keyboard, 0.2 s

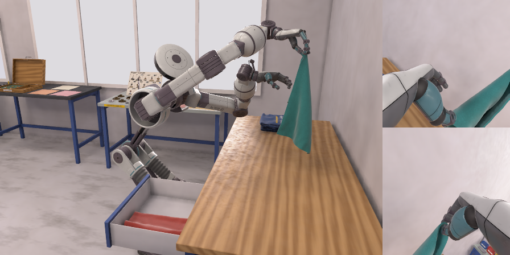R 582 138 1663, 39 79 -47, 51 -61 -60, 0, tips 21 47 154, 30 67 156, 5 64 154. L 533 343 1824, 45 39 -80, -89 9 -46, 68, tips 22 -14 153, 30 -102 155, 6 -102 155. Base. Camera 1587, 0 31 95, 100 0 0

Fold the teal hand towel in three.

R> d12 r6 w2 e2 L> d9 f5 s18 k3 q1 j1 x1
